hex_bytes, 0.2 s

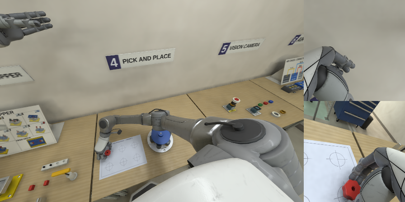R -301 740 236, 0 100 -1, -41 0 -91, 39, tips 14 23 134, 25 78 135, 7 78 135, -11 43 71. L -380 48 436, 90 -9 43, 43 -1 -90, 104, tips 9 10 133, 25 -112 135, 7 -113 135, -11 -113 131. Camera 761, 0 71 70, 100 0 0

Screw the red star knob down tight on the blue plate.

800800800800800800B0D80781F8008007D98008007E1800800800800800800800800800800000800800800800800800800800800800800800
